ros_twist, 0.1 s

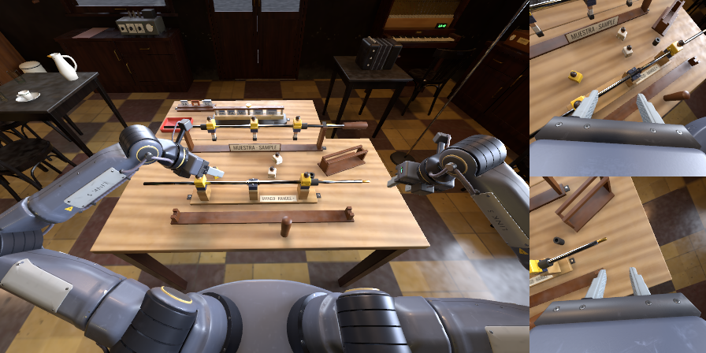R 398 -412 213, 39 -7 -92, -27 -96 -4, 42. L 461 171 220, 41 -44 -80, -60 -79 13, 71. Base. Head 0 50. Camera 48 0 675, 64 0 -77, 0 -100 0

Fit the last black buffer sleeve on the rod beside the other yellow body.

right_twist: {linear: {x: -0.005, y: -0.011, z: 0.002}, angular: {x: -0.07, y: -0.01, z: 0.02}}
right_gripper: {position: 0.042}
left_twist: {linear: {x: 0.090, y: -0.225, z: -0.026}, angular: {x: -0.15, y: -0.12, z: -0.65}}
left_gripper: {position: 0.068}
cmd_vel: {linear: {x: 0.000, y: 0.000}, angular: {z: 0.00}}
head: {pan: 0.00, tilt: 0.00}
